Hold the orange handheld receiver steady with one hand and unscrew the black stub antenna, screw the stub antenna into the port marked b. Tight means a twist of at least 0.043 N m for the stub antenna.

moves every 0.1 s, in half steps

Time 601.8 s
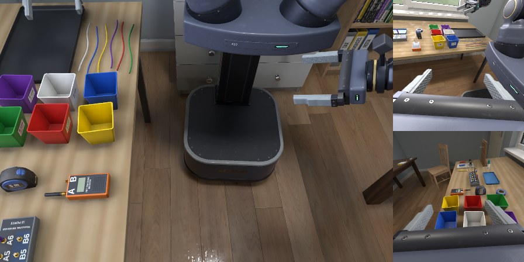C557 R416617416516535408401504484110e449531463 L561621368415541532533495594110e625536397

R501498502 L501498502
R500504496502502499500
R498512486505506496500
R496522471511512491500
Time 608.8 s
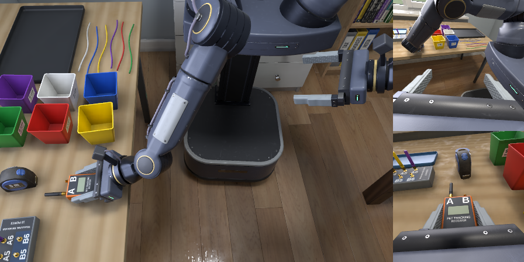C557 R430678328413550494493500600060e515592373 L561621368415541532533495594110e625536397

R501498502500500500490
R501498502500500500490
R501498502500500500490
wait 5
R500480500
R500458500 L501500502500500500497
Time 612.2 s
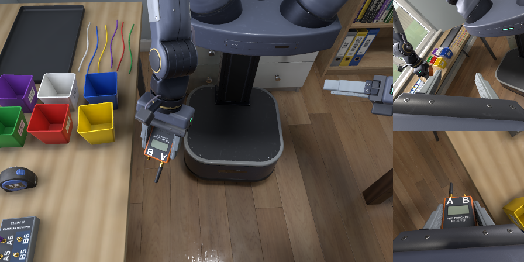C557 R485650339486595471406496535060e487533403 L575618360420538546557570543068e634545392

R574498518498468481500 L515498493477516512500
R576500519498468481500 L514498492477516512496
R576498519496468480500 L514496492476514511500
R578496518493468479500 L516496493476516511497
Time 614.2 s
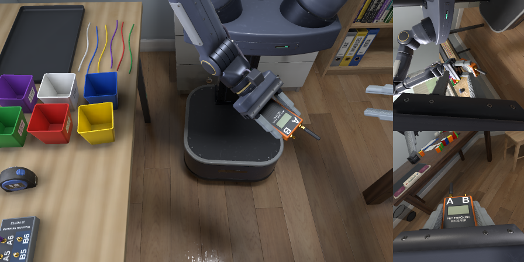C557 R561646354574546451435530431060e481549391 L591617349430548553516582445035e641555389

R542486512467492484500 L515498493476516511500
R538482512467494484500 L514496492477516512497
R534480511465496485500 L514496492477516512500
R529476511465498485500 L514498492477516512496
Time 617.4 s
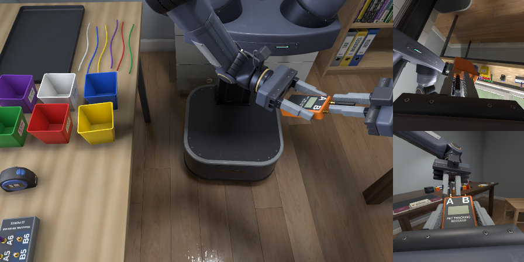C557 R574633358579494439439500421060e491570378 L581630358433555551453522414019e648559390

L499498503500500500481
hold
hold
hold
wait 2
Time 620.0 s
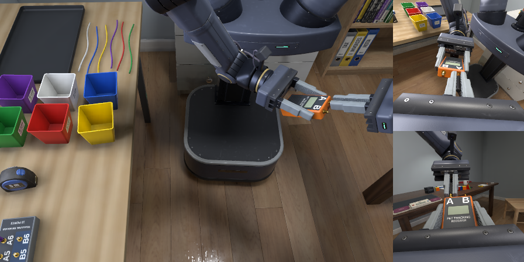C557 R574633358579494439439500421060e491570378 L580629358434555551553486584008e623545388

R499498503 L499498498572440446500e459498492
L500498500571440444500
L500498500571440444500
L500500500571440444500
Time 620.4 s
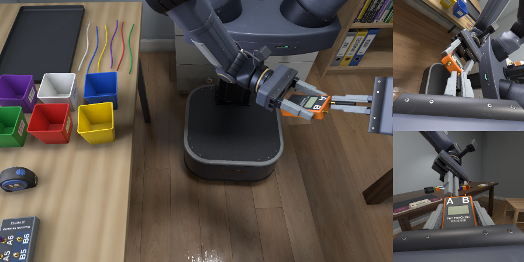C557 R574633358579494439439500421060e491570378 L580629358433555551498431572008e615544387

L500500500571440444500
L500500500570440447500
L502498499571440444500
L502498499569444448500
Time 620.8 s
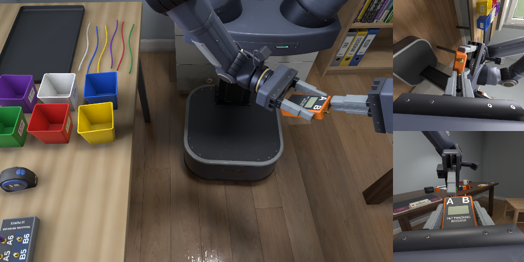C557 R574633358579494439439500421060e491570378 L581629358434555551446418518008e608545385

L500498500542464466500
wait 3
L502498499498500501510
L500498500498500501508
hold
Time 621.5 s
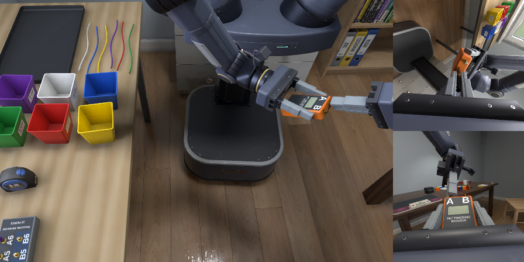C557 R574633358579494439439500421060e491570378 L581629358434555551437422501008e605545385

hold
L501498502
hold
L501500502484514514500
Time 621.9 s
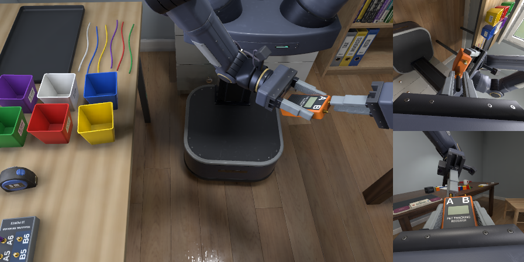C557 R574633358579494439439500421060e491570378 L581629357434555551437422502016e605545385

L499500503455538536500
L501498502432554550500
L500498504426560555500
L499498503427560557500
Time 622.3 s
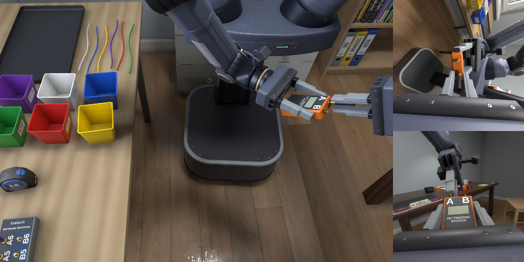C557 R574633358579494439439500421060e491570378 L581629357433555550466417545016e611545386

L499498503427560557500
L501498502426560555500
L499500503424562556500
L499500503425562558500
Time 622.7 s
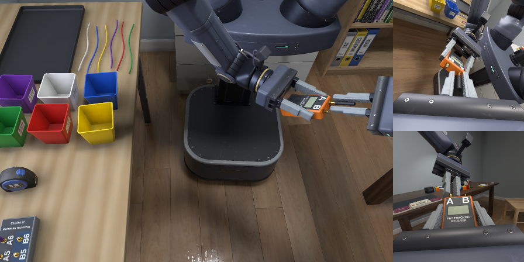C557 R574633358579494439439500421060e491570378 L581629358434555551533461586016e619545387

L499498503427560557500e527508501
L501498502425562558500
L499498503424562556500
L499498503425562558500
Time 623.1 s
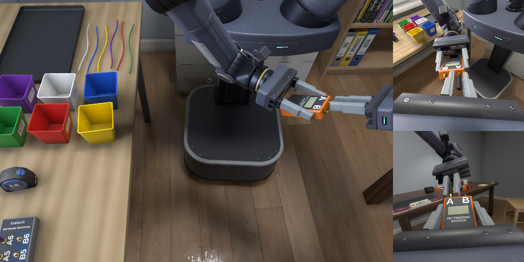C557 R574633358579494439439500421060e491570378 L581629358433555551571526565016e625546388

L499498503425562558500
L499500503427560557500
L499500503426560555500
L499500503426560555500
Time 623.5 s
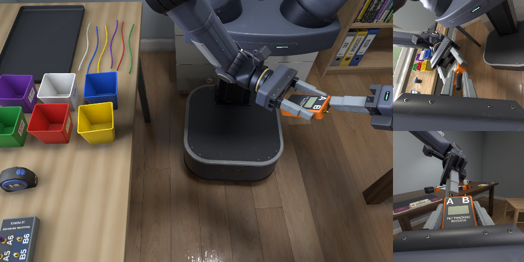C557 R574633358579494439439500421060e491570378 L581629358433554551568572512016e633549389

L499498503425562558500
L499498503425562558500
L499498503425562558500
L499498503424560556500
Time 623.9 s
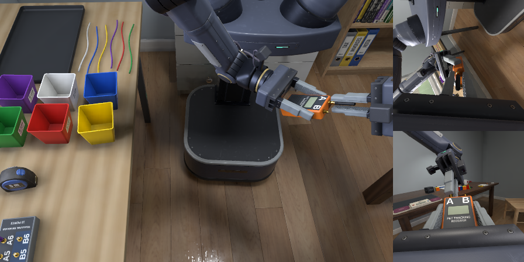C557 R574633358579494439439500421060e491570378 L581629358433554551517577439016e640553389

L499498503424560556500
L499498503427560557500
L499500503427562557500
L499500503425562558500
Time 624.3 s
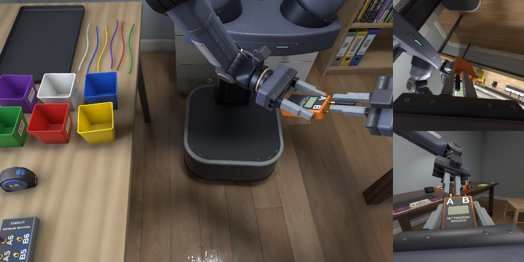C557 R574633358579494439439500421060e491570378 L581629358433554551458529414016e647558390

L499498503424560556500
L499498503443546543500
L499498503469524523500
L499500503492506506500
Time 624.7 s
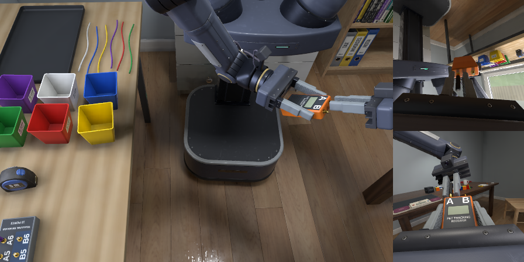C557 R574633358579494439439500421060e491570378 L581629358433555551431480431016e652562391

hold
L499498503502500499484
hold
hold
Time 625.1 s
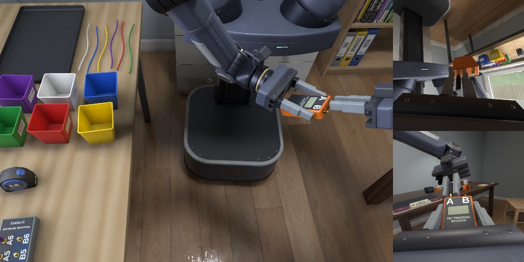C557 R574633358579494439439500421060e491570378 L581629358433555551430479431016e652563391

hold
hold
hold
L498498501516486486500
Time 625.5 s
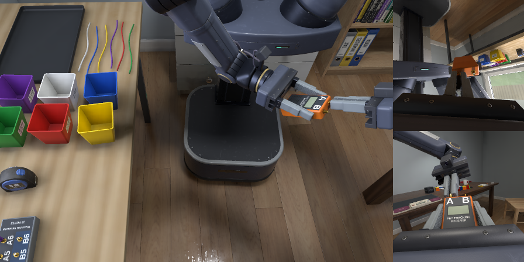C557 R574633358579494439439500421060e491570378 L581629358433555551430480431008e652563391

L498498501544462465500
L498498501565446449500
L499498503572440446500
L498498501575438442500
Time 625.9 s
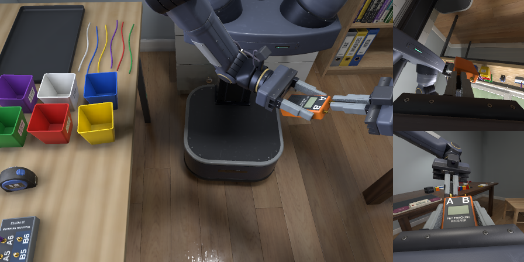C557 R574633358579494439439500421060e491570378 L581629358433555551459530414008e647557391

L499498503575438442500
L498498501575438442500
L498498501575438442500
L500498500573438443500
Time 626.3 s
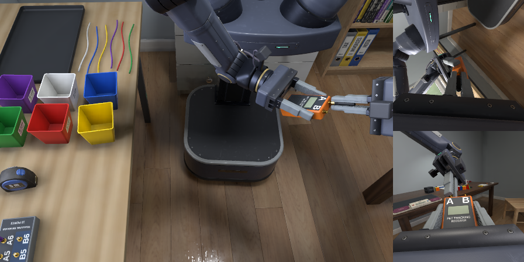C557 R574633358579494439439500421060e491570378 L581629358434555551519578441008e640552390

L500498500573438443500
L500498500573440443500
L498498501575438442500
L498498501573438443500
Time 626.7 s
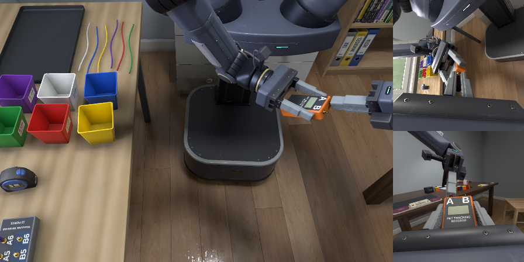C557 R574633358579494439439500421060e491570378 L581629358434555551565576504008e633549389

L501498502575436442500
L500498500575438442500
L500500500573440443500
L500500500573438443500
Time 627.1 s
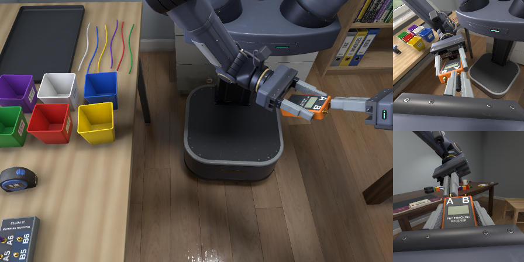C557 R574633358579494439439500421060e491570378 L581629358434555551571525566008e626546388

L500498500573436443500
L500498500575438442500
L500498500573440443500e459496492
L500500500573438443500
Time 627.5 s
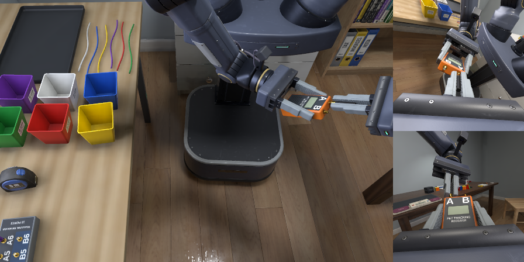C557 R574633358579494439439500421060e491570378 L581629358434554551538465586008e618545387

L501498502573438443500
L501500502573438443500
L501498502573440443500
L500498500573440443500
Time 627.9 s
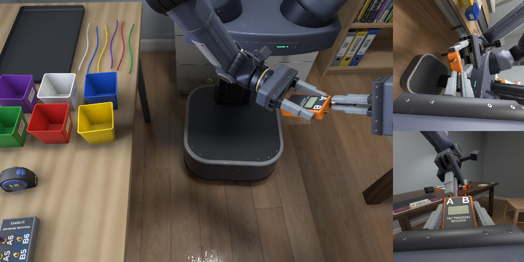C557 R574633358579494439439500421060e491570378 L581629358433554551472418551008e611544386

L500498500575438442500
L500498500558452454500
L501498502528476479500
hold
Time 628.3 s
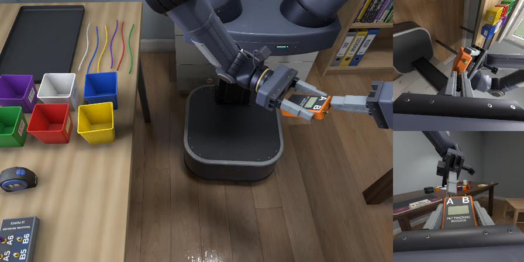C557 R574633358579494439439500421060e491570378 L581629358433555551437422502008e605545385

hold
L502498499500500500500
hold
hold
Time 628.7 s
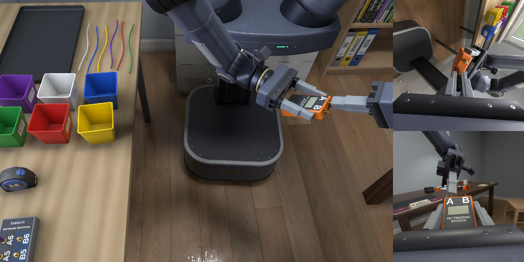C557 R574633358579494439439500421060e491570378 L581629358433554551437422501008e605545385

L499498503
hold
hold
hold
L499498503500500500500
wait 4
L501498502500500500510
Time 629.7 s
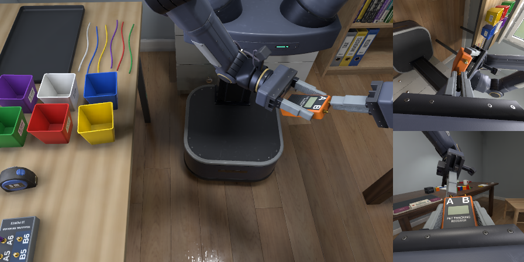C557 R574633358579494439439500421060e491570378 L581629358434555551437422501008e605545385

L501498502500500500508
hold
hold
L501500502482514513500
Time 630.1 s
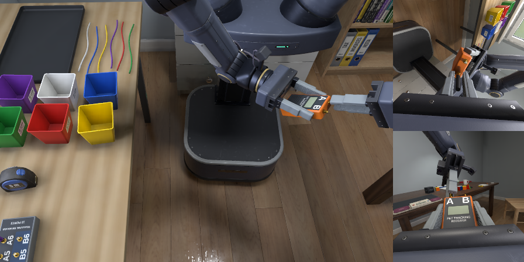C557 R574633358579494439439500421060e491570378 L581629358434555551437422501016e605545385

L500500500453538536500
L501498502433554552500
L501498502426560555500
L501498502424562556500
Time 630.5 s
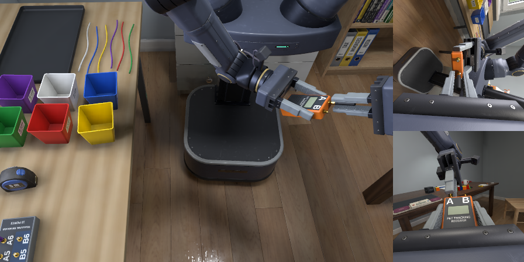C557 R574633358579494439439500421060e491570378 L581629358434555551472419551016e611544386

L498498501425562558500
L499498503427560557500
L499500503425560558500
L501498502425562558500
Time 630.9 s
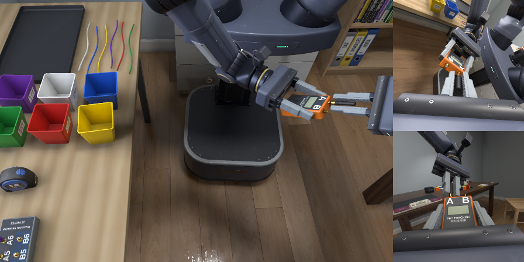C557 R574633358579494439439500421060e491570378 L581629358433555550532460586016e619545387

L499498503426562555500
L499498503424562556500
L499500503425560558500
L501500502427560557500
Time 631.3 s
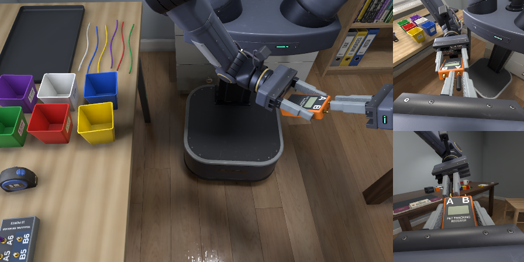C557 R574633358579494439439500421060e491570378 L581629358433555550571526565016e627546388

L499498503425562558500
L499498503426562555500
L499498503426560555500
L499500503425562558500
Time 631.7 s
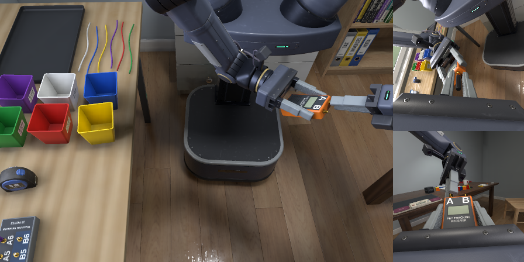C557 R574633358579494439439500421060e491570378 L581629358434555551565576503016e634549389

L499500503425562558500
L498500501425562558500e527518501
L499498503425562558500
L499498503423562558500
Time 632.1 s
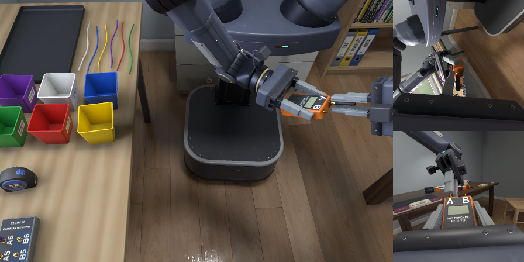C557 R574633358579494439439500421060e491570378 L581629358433555551517578439016e640552389

L499498503425562558500
L499498503424562556500
L499498503424560556500
L499498503425560558500
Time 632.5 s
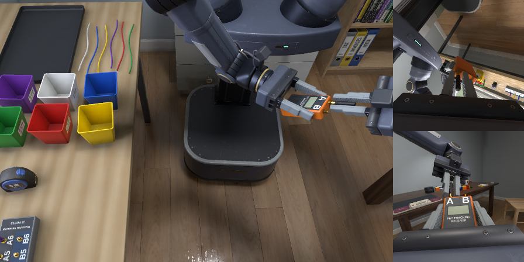C557 R574633358579494439439500421060e491570378 L581629358434555551459529414016e647557391

L499500503425562558500
L498500501441548544500
L498498501470524522500
hold
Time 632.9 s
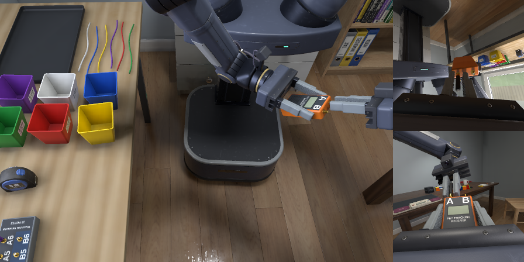C557 R574633358579494439439500421060e491570378 L581629358433555551431480430016e652563391

hold
L499500503500498500484
hold
L499498503
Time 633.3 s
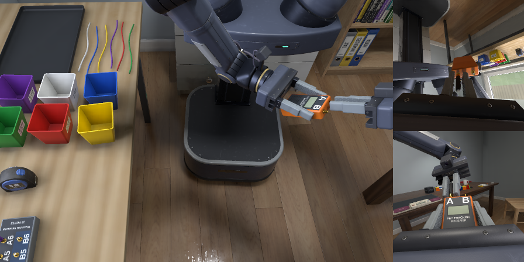C557 R574633358579494439439500421060e491570378 L581629358433555550431479431016e652563391

hold
hold
hold
hold
hold
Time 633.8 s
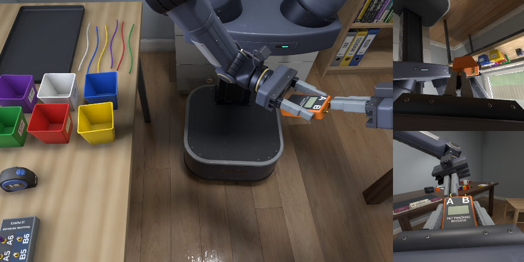C557 R574633358579494439439500421060e491570378 L581629358433555550431479431008e652563391

L499498503517488488500
L499498503545464464500
L498498501567446448500
L498498501573440443500
